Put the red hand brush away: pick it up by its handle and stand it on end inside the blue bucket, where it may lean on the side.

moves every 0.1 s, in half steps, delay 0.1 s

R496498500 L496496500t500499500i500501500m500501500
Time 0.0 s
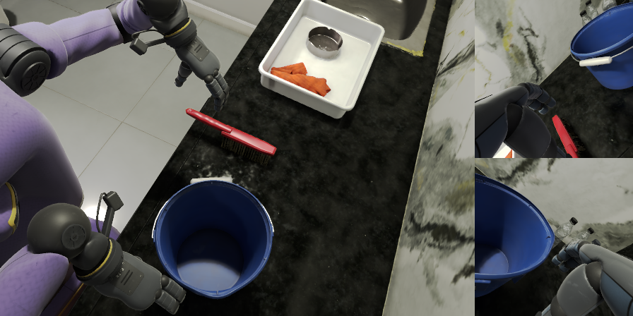C560 R481654277499600500588501453083t517489604i526592607m507592607e423613220 L496644373501600500411501547083t517511604i526408607m507408607e445652429

L498500500500504498500t500489501i500512500m500512500
L498506500502508496500
L500516502504516494500i500511500m500511500
R498496498 L500526504504524492500t500495500i500504500m500504500
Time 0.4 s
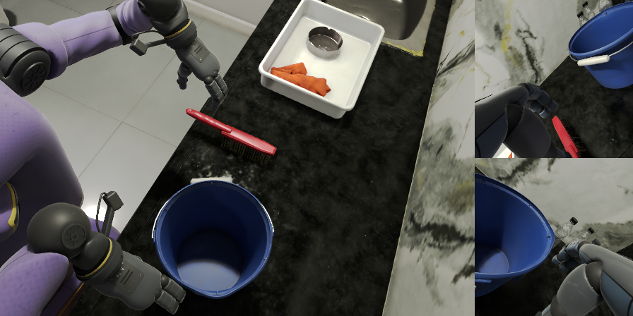C560 R481654277499600500588501453083t517489604i526592607m507592607e423613220 L496646374503600501414502550067t517501605i526418607m507418607e444653429

L502530506504530490500t500494501i500502500
L502532508506534490500t500488501i500507500m500503500
L500532508506536488500t500499500i500501500m500501500
L500532508504536488500
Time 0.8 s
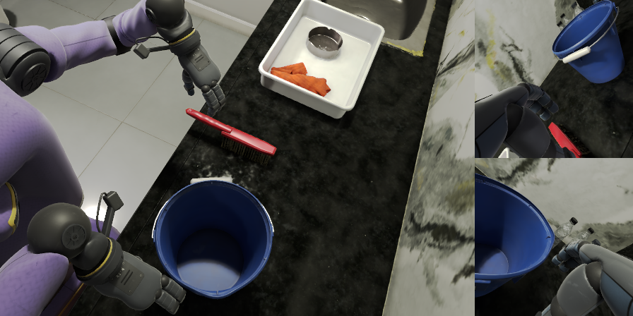C560 R481654277499600500588501453083t517489604i526592607m507592607e423613220 L497653375510599504428505569054t517493606i526423607m507423607e439661427

L500532510504534488500
L498532512506534488500t500503500
L498530512506536488500
L498528512504536488500
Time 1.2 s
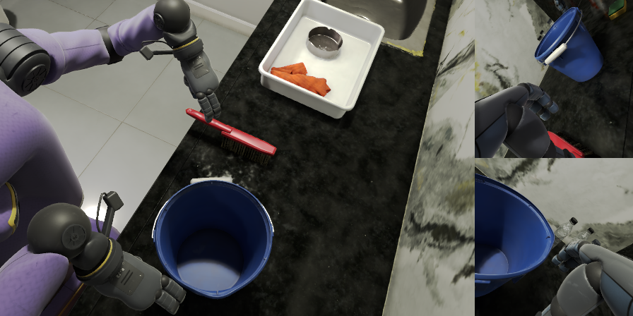C560 R481654277499600500588501453083t517489604i526592607m507592607e423613220 L498660378520598503449508585059t517497606i526422607m507422607e434667425

L496526514504534488500
L496526514506536488500
L496526514506536488500
L496526516504534488500
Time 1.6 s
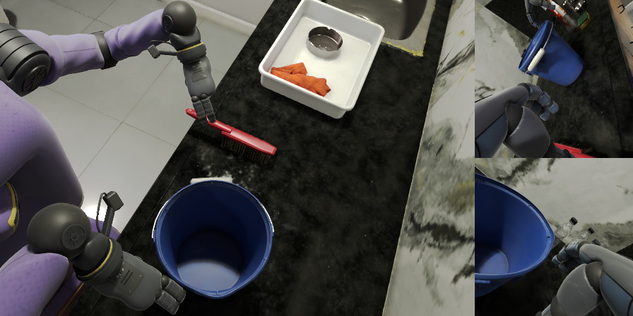C560 R481654277499600500588501453083t517489604i526592607m507592607e423613220 L498667381528596500474508596060t517498606i526422607m507422607e430671423

L494524516504534488500
L492522516504536490500
L492522518504536490500
L492522518504534488500
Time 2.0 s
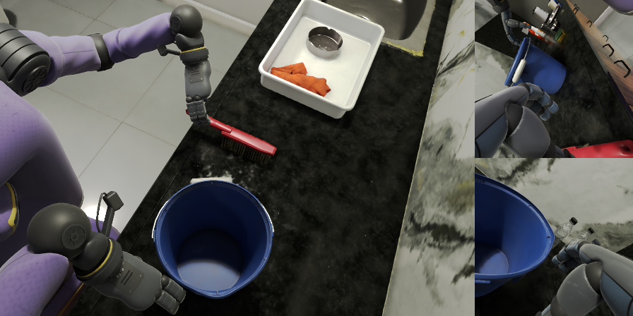C560 R481654277499600500588501453083t517489604i526592607m507592607e423613220 L498672384535593494500506600060t517498606i526422607m507422607e427673423

L492520518504534488500
L490518520502536488500
L490516520502534488500e496492508
L490514518502528490500e492482516
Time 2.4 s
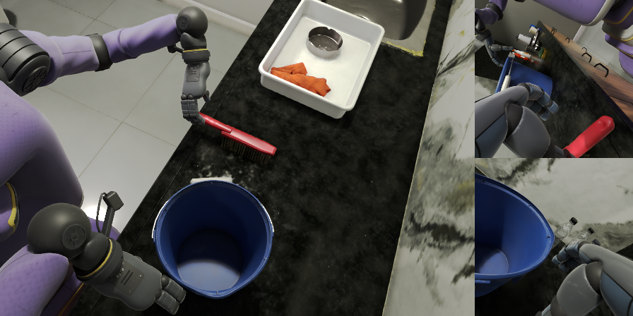C560 R481654277499600500588501453083t517489604i526592607m507592607e423613220 L497677388541590486527503596060t517498606i526422607m507422607e426673423

L492510512502522492500e494480518
L494504508502514494500
L496500504502508498500
L496498500
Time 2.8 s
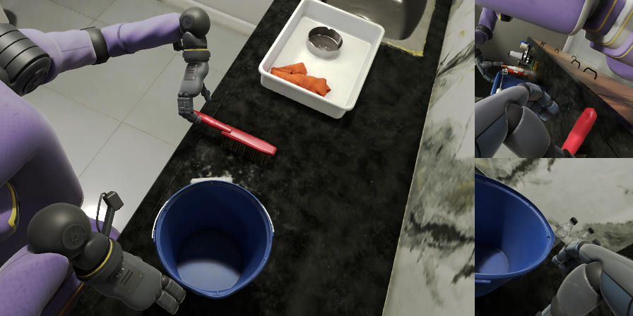C560 R481654277499600500588501453083t517489604i526592607m507592607e423614220 L496679391543588481540500592060t517498606i526422607m507422607e424670426

hold
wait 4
L496494498
hold
hold
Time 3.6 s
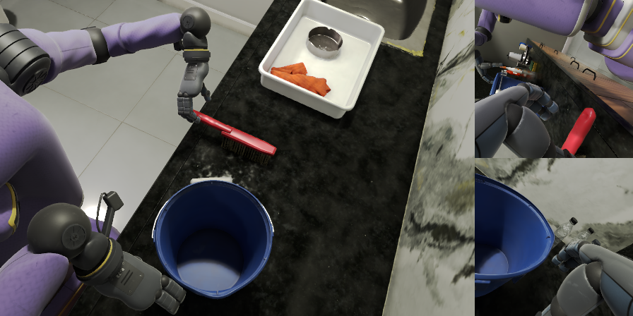C560 R481654277499600500588501453083t517489604i526592607m507592607e423613220 L495679391543588481541500591060t517498606i526422607m507422607e424670426

L496496500
hold
L498498500t500496500i500505500m500505500
L498508500
L500518500i500505500m500505500
L500526500t500496500i500505500m500505500
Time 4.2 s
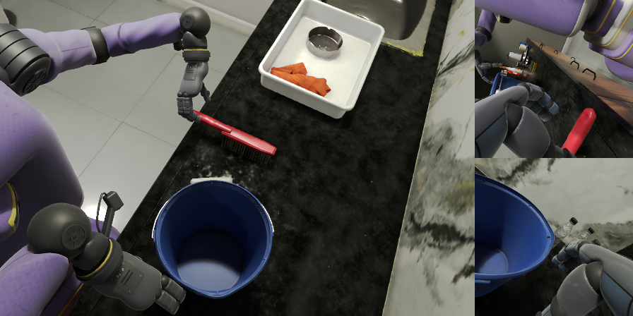C560 R481654277499600500588501453083t517489604i526592607m507592607e423613220 L495680391543588481541500591054t517495606i526426607m507426607e424670426

L500532500i500505500m500505500
L498534500t500496500i500505500m500505500
L498528500t500497500i500505500m500505500
L498518500t500496500i500505500m500505500
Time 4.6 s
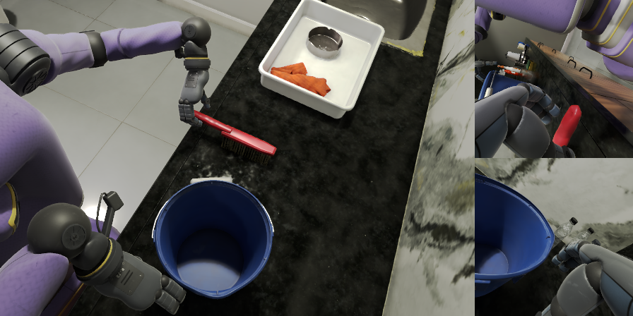C560 R481654277499600500588501453083t517489604i526592607m507592607e423613220 L496687391543588481541500591045t517492606i526431607m507431607e422672424

L496510500t500496500i500505500m500505500
Lt500496500i500506500m500506500
Lt500496500i500506500m500506500
L498496498t500496500i500506500m500506500
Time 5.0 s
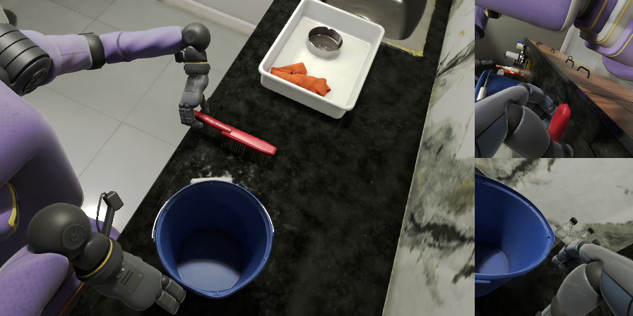C560 R481654277499600500588501453083t517489604i526592607m507592607e423613220 L496690391542588481541500591034t517487606i526437607m507437607e421673424

Lt500495500i500506500m500506500
Lt500495500i500506500m500506500
Lt500494500i500506500m500506500
Lt500494500i500506500m500506500
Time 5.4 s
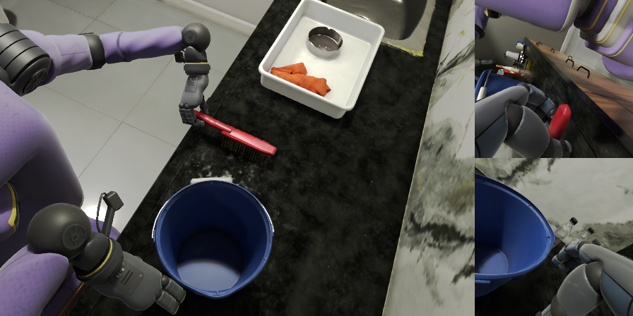C560 R481654277499600500588501453083t517489604i526592607m507592607e423613220 L496690391542588481541500591022t517482606i526445607m507445607e421673424

Lt500499500i500504500m500501500
Lt501487497i500508496m500504498
Lt502475492i500515492m500508496
Lt503467486i500520488m500511494
Lt503468487
Lt503468486i500521488m500513494
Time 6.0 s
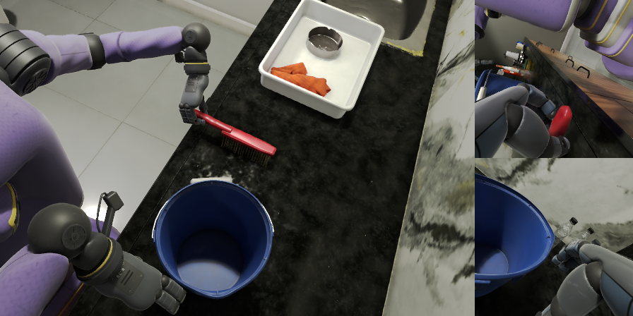C560 R481654277499600500588501453083t517489604i526592607m507592607e423613220 L496690391542588481541500591014t517478606i526449606m507448606e421673424

Lt503468487i500522488
L498494500
L502482498502498504500
L508466494504494510500
L516448484508490518500
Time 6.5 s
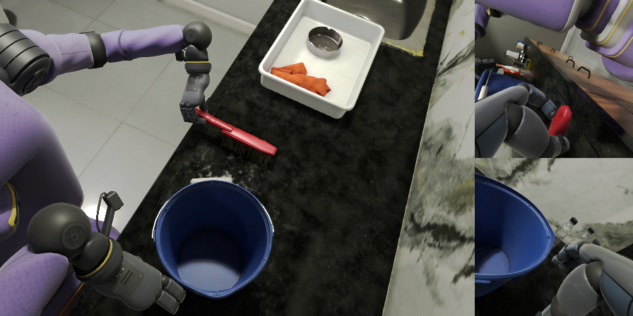C560 R481654277499600500588501453083t517489604i526592607m507592607e423613220 L497688391541590482540500592014t517478606i526449606m507449606e422672424

L524434476510486526500
L526434472510484530500
L528440468510480530500
L528448466508478530500
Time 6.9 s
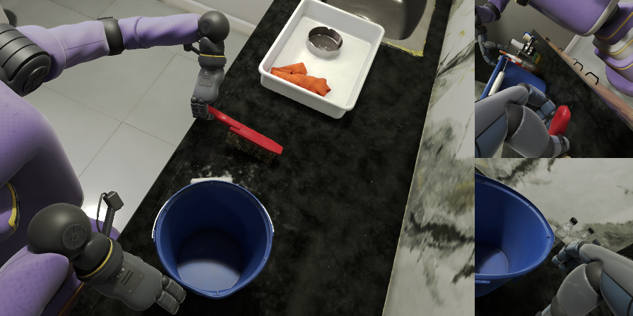C560 R481654277499600500588501453083t517489604i526592607m507592607e423613220 L502676386523597492530500595014t517478606i526449606m507449606e435663428

L528452464506478530500
L526456464506478530500e556414505
L524460464504478528500e548404505
L520468472502480522500e536404504
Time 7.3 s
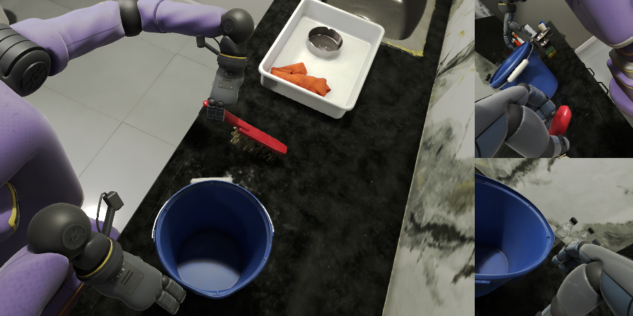C560 R481654277499600500588501453083t517489604i526592607m507592607e423613220 L507667378501600500514500599014t517478606i526449606m507449606e449646429

L514476478500484516500e524384506
L510478486500486514500e516358498
L512478486500484514500e522354480
L518468478500478518500e530388464
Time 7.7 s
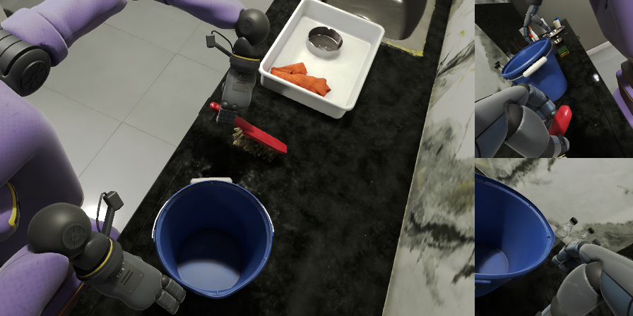C560 R481654277499600500588501453083t517489604i526592607m507592607e423613220 L511662373487599500502500600014t517478606i526449606m507449606e455621430

L522462468500474524500e539424454
L526460464496474526500e539458456
L526456462494474524500e536482464
R496498500 L524452464494472524500e528494472
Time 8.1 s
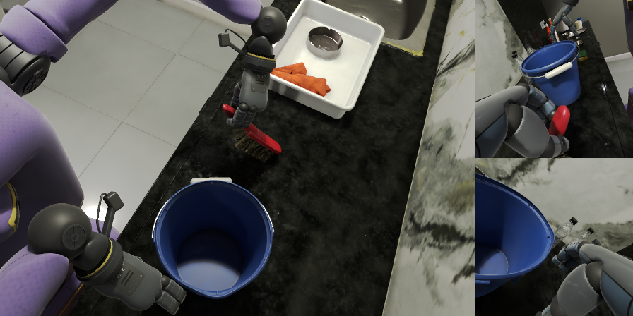C560 R481654277499600500588501453083t517489604i526592607m507592607e423613220 L516655366470595495484500599014t517478606i526449606m507449606e461603421

L522448466494470524500e526500476
L522444466492470522500e520500480
L522438466492470520500e514500484
L520428468492468518500e512500488
